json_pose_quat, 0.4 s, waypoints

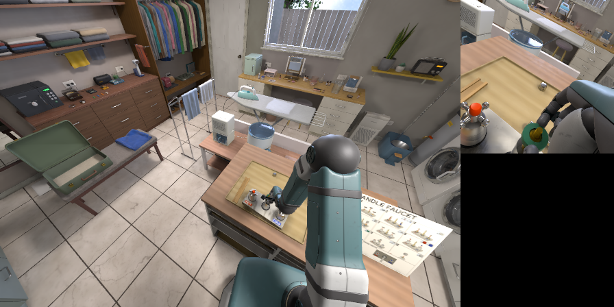R 494 130 145, 5 30 -95, 99 -16 0, 16, tips 17 24 106, 17 66 108, 7 44 67. Base. Camera 16 199 941, 66 22 -71, 32 -95 0
{"arm": {"position": [0.494, 0.130, 0.145], "rotation": [0.100, -0.752, -0.641, -0.118], "gripper": 0.016, "thumb": [0.017, 0.024, 0.106], "index": [0.017, 0.066, 0.108], "middle": [0.007, 0.044, 0.067]}, "base": [0.000, 0.000, 0.000]}

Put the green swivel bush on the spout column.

{"arm": {"position": [0.494, 0.130, 0.120], "rotation": [0.101, -0.752, -0.640, -0.119], "gripper": 0.013, "thumb": [0.016, 0.025, 0.106], "index": [0.018, 0.063, 0.107], "middle": [0.007, 0.044, 0.066]}}
